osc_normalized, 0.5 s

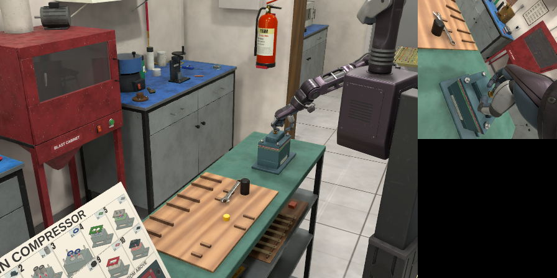R 472 -150 158, 8 -8 -99, 71 71 0, 11, tips 14 23 90, 15 56 91, 5 36 62, -8 33 55, -18 33 50. Base. Camera -451 1106 775, 67 -63 -39, -68 -73 0

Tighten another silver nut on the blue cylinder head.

[0.046, -0.162, 0.014, 0.049, 0.039, -0.584, 0.73, 0.000, 0.000, 0.000, 0.000, 0.000, 0.000, 0.000, 0.000, 0.000, 0.000, 0.000, 0.000, 0.000, 0.000, 0.000, 0.000, 0.000, 0.000]
